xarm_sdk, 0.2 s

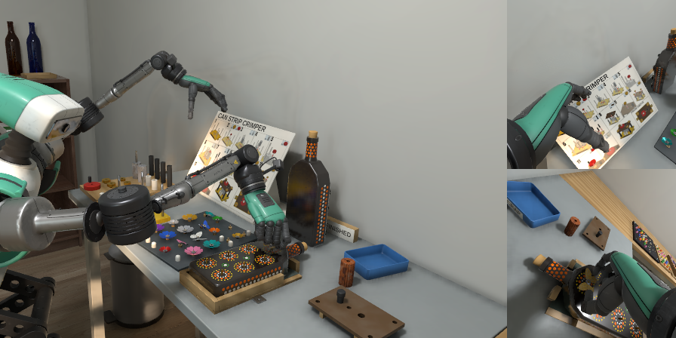R 708 -258 65, 0 1 -100, 34 -94 -1, 19, tips 16 22 106, 17 69 107, 6 43 71, -10 41 63, -21 39 57. L 666 265 296, 20 -31 -93, -98 -4 -19, 96, tips 15 12 123, 21 -106 124, 4 -106 125, -13 -107 122, -28 -104 102. Base. Camera 354 -1146 555, 31 90 -30, 95 -31 4
right.set_servo_cartesian([708.1, -258.1, 64.6, -179.7, -0.1, 20.0])
right.set_gripper_position(172)
right.move_thumb(16.3, 21.7, 106.4)
right.move_index(17.0, 69.0, 107.2)
right.move_middle(6.2, 43.3, 70.8)
right.move_ring(-9.8, 40.8, 62.7)
right.move_little(-21.0, 39.2, 56.6)
left.set_servo_cartesian([665.5, 264.8, 295.9, -168.2, -18.2, -91.2])
left.set_gripper_position(850)
left.move_thumb(15.1, 12.0, 123.1)
left.move_index(21.1, -105.7, 124.2)
left.move_middle(4.0, -106.2, 125.3)
left.move_ring(-12.5, -106.9, 121.5)
left.move_little(-28.1, -104.4, 102.2)
base.move(0.0, 0.0, 0.0)

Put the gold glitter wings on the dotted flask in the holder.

right.set_servo_cartesian([707.7, -258.8, 59.0, -179.7, -0.1, 20.1])
right.set_gripper_position(164)
right.move_thumb(16.4, 22.1, 105.6)
right.move_index(17.1, 67.5, 106.7)
right.move_middle(6.2, 43.3, 70.7)
right.move_ring(-9.9, 40.5, 63.1)
right.move_little(-21.1, 39.2, 57.0)
left.set_servo_cartesian([665.9, 264.8, 295.5, -168.2, -18.2, -91.1])
base.move(-0.1, 0.0, 0.0)
